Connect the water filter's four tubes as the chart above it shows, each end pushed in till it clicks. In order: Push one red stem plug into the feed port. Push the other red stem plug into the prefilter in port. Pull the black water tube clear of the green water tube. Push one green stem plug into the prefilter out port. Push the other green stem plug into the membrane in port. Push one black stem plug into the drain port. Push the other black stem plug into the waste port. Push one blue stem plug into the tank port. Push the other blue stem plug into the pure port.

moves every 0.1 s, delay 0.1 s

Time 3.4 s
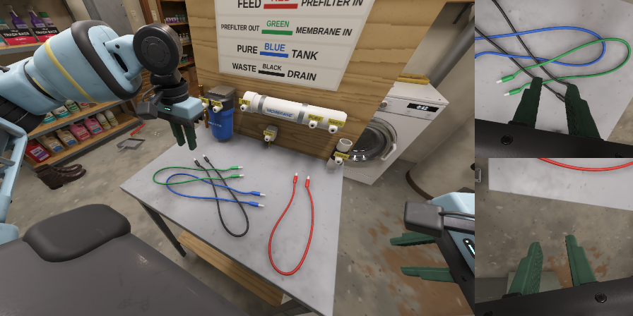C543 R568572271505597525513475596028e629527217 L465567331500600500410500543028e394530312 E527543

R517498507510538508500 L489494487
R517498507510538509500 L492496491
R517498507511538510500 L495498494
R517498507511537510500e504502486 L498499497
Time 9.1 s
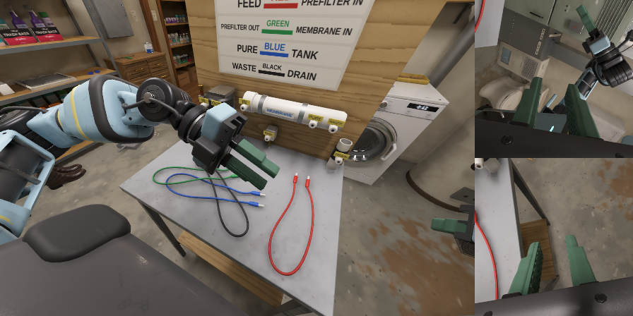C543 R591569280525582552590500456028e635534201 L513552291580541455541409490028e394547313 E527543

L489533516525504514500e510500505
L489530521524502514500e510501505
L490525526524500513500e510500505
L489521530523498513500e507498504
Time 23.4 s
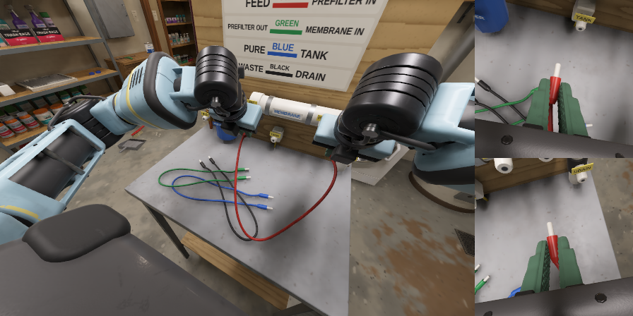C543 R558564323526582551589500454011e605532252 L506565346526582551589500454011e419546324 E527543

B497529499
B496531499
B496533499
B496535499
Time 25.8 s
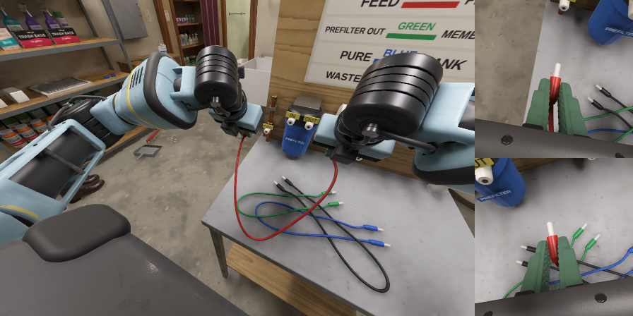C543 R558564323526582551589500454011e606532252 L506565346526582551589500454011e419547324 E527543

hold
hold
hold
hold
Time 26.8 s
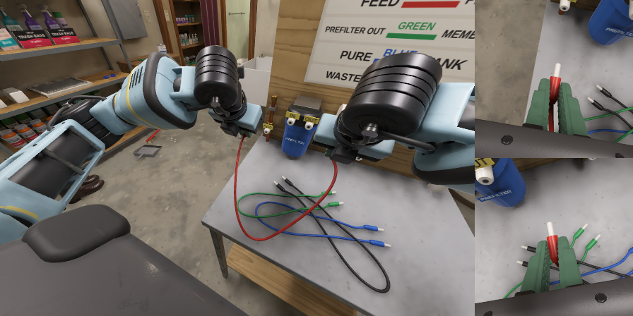C543 R557564323526582551589500455011e606532252 L505565346526582551589500455011e419546323 E527543

E405500
E394499
E403499
E431500
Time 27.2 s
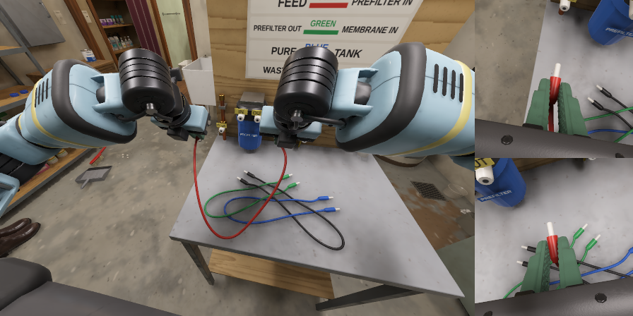C543 R522564336507582557599500488011e592532286 L465565340507582557599500488011e392547289 E507543

hold
hold
hold
hold
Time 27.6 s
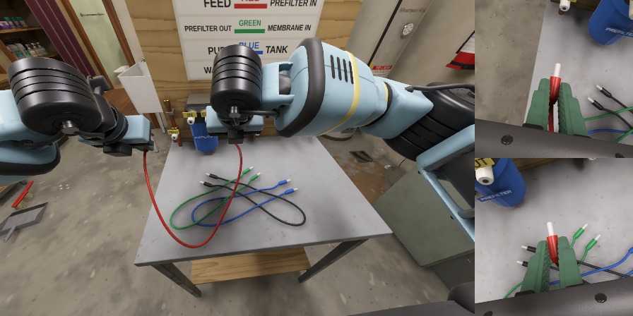C543 R496564338494582557599500511011e576532305 L440565328494582557599500511011e380547262 E493543

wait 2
L500501501
R499500502 L500506507
R497501504 L499513515
R496501506 L499520523
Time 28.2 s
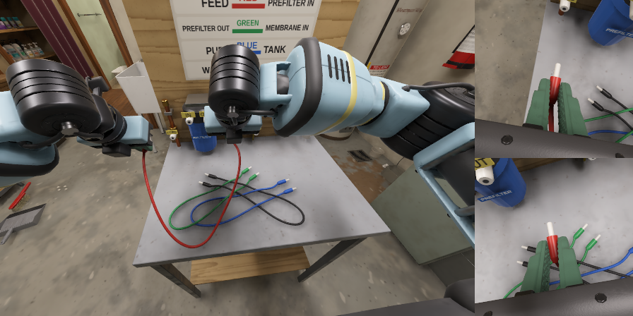C543 R495564338493582557599500512011e575532306 L439566329493582557599500512011e380547262 E493543

R496501507500499500500 L499526528500499500500
R495501507 L498529532
R495501507 L498531535
R495501507500499500500 L498532537501499500500
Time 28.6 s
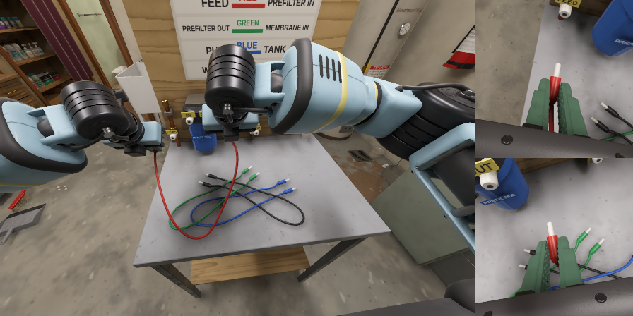C543 R494565341493582557599500512011e573532306 L438577341493582556599500513011e384552265 E493543

R495501508 L498531536
R495501507 L498524533
R496501506 L498515529
R496501505500499500500 L498507523
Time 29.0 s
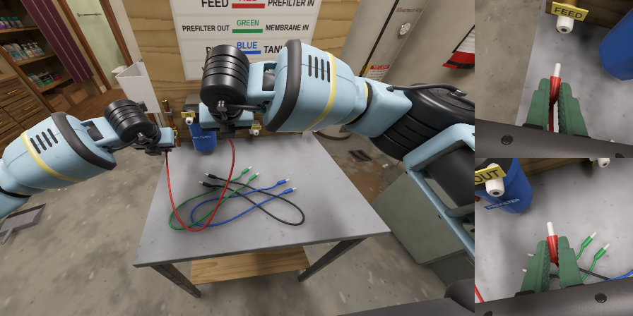C543 R491565344493582557599500513011e571532306 L437590356492582557599500514011e390558269 E493543

R497500505 L499503516500500500500
R498500503 L499501508
hold
L499499500
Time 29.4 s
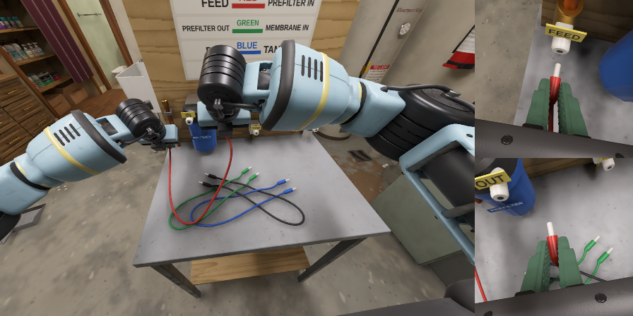C543 R490566346492582556599500514011e570533306 L436592364492582557599500514011e394558272 E493543

hold
L500500501
L499500503
L499500506
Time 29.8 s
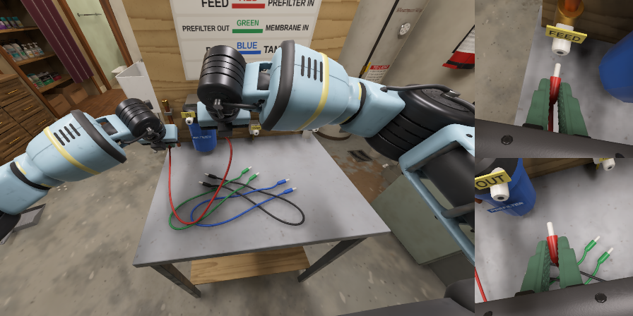C543 R490566346492582557599500514011e570533306 L436592364492582557599500514011e394558272 E493543

L499500507
L499500506
L499499505
L500499505
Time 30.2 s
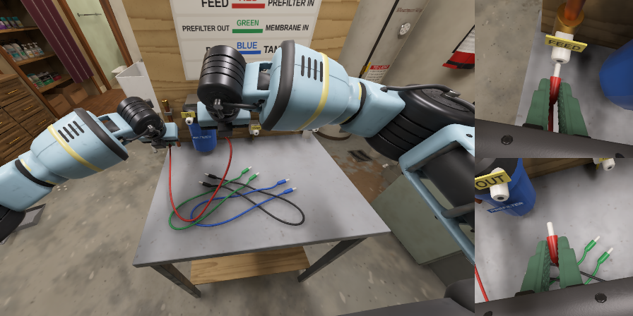C543 R490566346492582557599500514011e570533306 L435592367492582557599500514011e396558273 E493543

L500500506
L499500507
L499500508
L499500509
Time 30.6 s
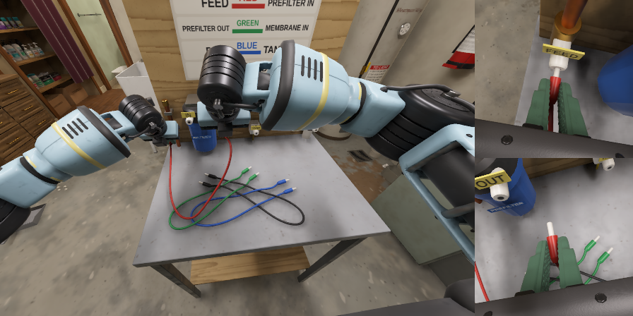C543 R490566346492582557599500514011e570533306 L435592369492582556599500514011e397558275 E493543

L498501510
L498501510
L498501510
L498501510
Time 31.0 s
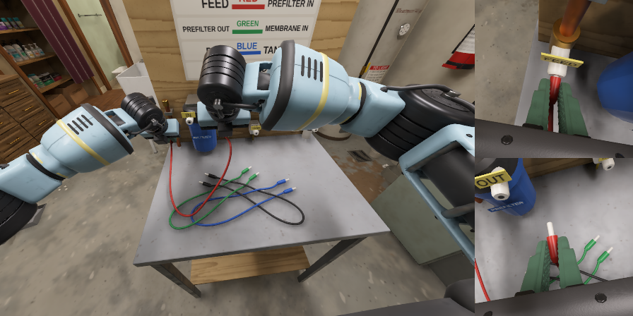C543 R490566346492582557599500514011e570533307 L435592372492583556599500514011e399557276 E493543

hold
hold
hold
L499501504
L499501501
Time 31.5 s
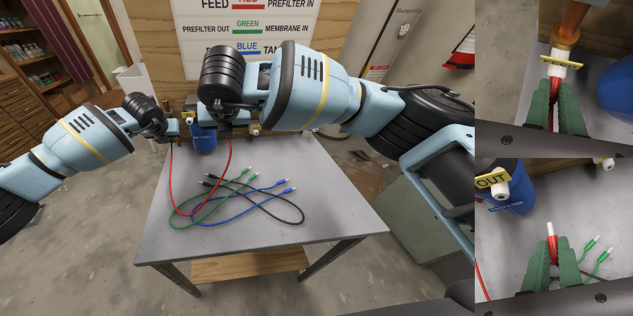C543 R490566346492582557599500514011e570533307 L435592372492583555599500514011e400557277 E493543

L500500499
L500500498e496498498
hold
L500500498
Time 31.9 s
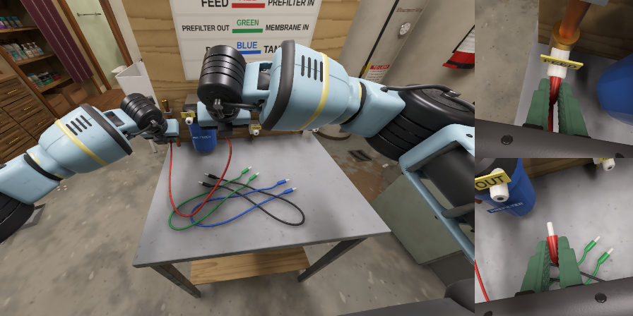C543 R490566346492582557599500514011e570533306 L435592371492582557599500514011e399557275 E493543

hold
hold
L500500499500500500500
hold
hold
hold
L500500500
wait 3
L500500500500500500517
hold
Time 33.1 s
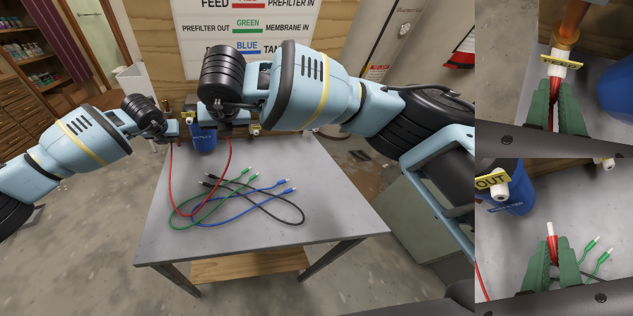C543 R490566346492582557599500514011e570533306 L435592371492582557599500514011e399557275 E493543

hold
hold
L500498498
L501491493
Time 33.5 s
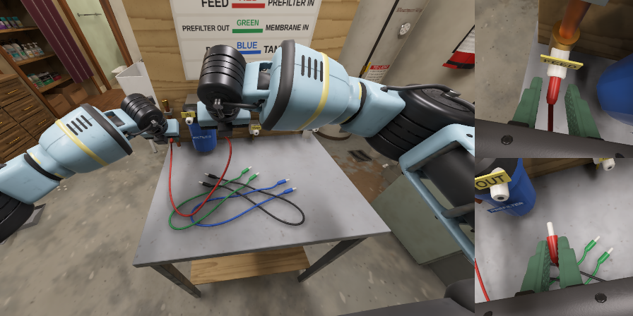C543 R490566346492582557599500514011e570533306 L435592372492582557599500514028e399557275 E493543

L500484486
L496480478
L491479471
L484481463
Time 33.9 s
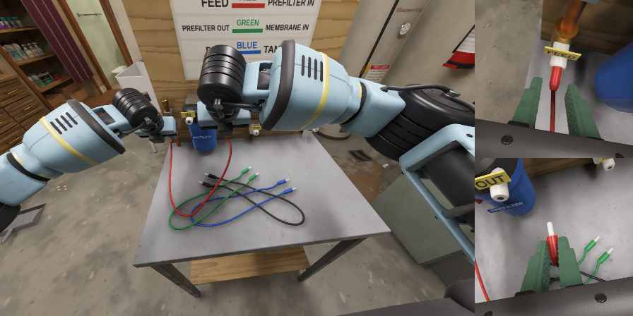C543 R490566346492582557599500514011e570533306 L434586366492582557599500514028e394555273 E493543

L478484458
L475486455
L475486454
L476486454
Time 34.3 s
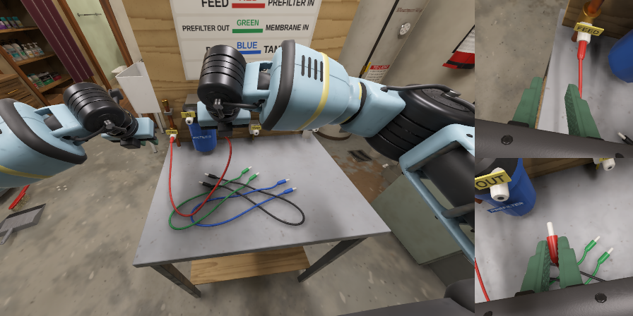C543 R490566346492582557599500514011e570533306 L427578348492581558599500514028e381553261 E493543

R498500500 L476485455499499500500e472490464
R491500499 L475485455e474488462
R481500498 L476485455e476489459
R471499498 L476486455
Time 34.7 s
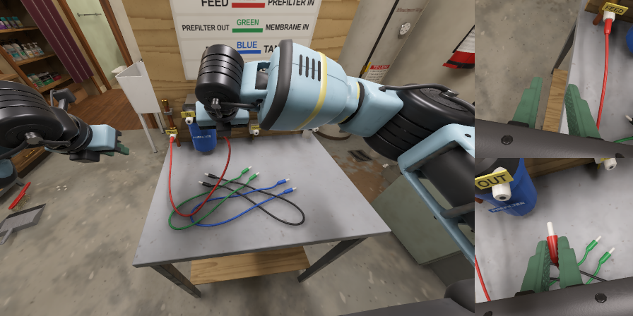C543 R488565345492582556599500514011e568532306 L416571328491581557599500515028e369549245 E493543

R464500498 L476486456
R458501497 L478488460
R457500499 L482489467
R465499505 L486492475
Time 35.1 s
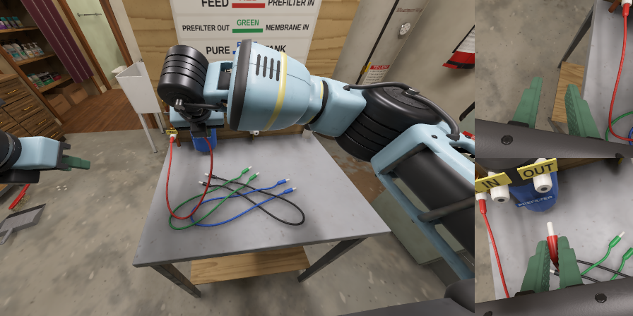C543 R473566344492582556599500514011e553532305 L407565309491582557599500515028e361545225 E493543

R476500511 L491494483
R488500514 L496497492
R496500513 L499499498
R500500508
